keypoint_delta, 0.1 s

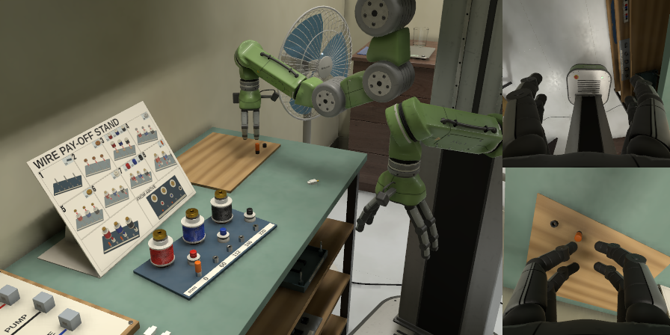R -19 660 1564, 0 100 -1, -2 -1 -100, 24, tips 19 -20 147, 18 20 147, -18 20 146, -18 -20 146. L 283 623 915, 0 100 0, -74 0 67, 126, tips 18 74 147, 18 -74 147, -18 -74 147, -18 74 147. Base. Camera 748, -1 45 89, 100 3 0

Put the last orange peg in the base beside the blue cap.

R504511513499499508499500499i500500500m500500500r500500500 L500500500 B500500500
